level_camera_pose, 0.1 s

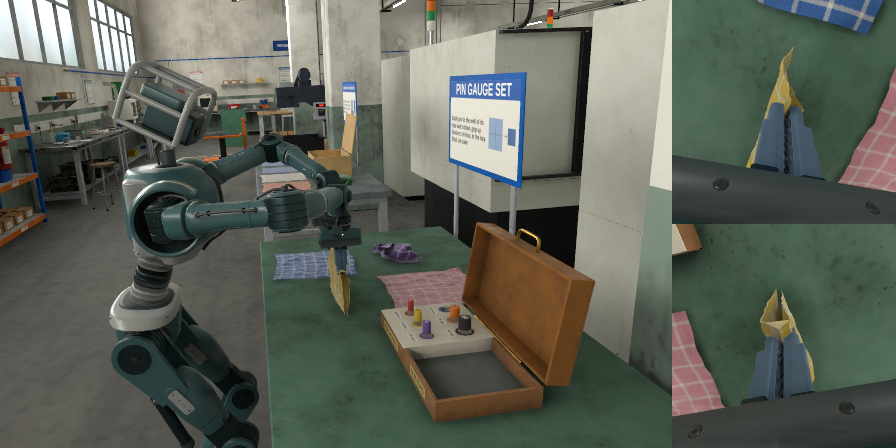R -8 495 1364, 1 100 1, -99 1 -17, 2. L -38 495 1591, 0 100 1, 99 0 15, 3. Base. Camera 634, -1 26 97, 100 5 0
R498624591501600501401501483002 L491624648500600501599500515003 B500500500

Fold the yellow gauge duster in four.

R494628590504600501401504483000 L486627647503600502599497515000
